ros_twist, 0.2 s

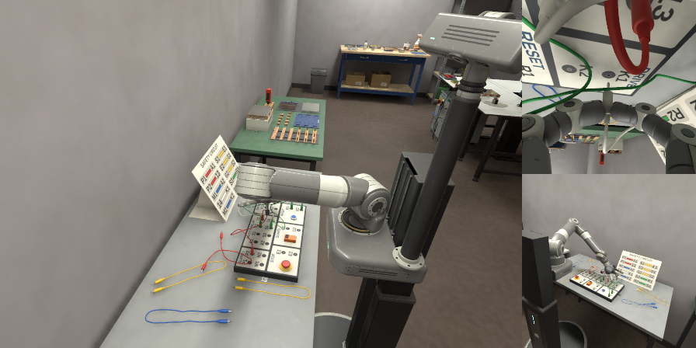R 423 -370 937, 7 -63 -77, 99 12 0, 4, tips 0 -16 159, 30 126 155, 0 11 162, -30 126 155. Base. Camera 303 886 1844, 10 -85 -51, -99 -13 2

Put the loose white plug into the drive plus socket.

twist: {linear: {x: -0.001, y: -0.009, z: 0.000}, angular: {x: 0.00, y: 0.00, z: 0.00}}
gripper: {position: 0.000}
thumb: {thumb_x: 0.000, thumb_y: 0.000, thumb_z: 0.000}
index: {index_x: 0.000, index_y: 0.000, index_z: 0.000}
middle: {middle_x: 0.000, middle_y: 0.000, middle_z: 0.000}
ring: {ring_x: 0.000, ring_y: 0.000, ring_z: 0.000}
cmd_vel: {linear: {x: 0.000, y: 0.000}, angular: {z: 0.00}}
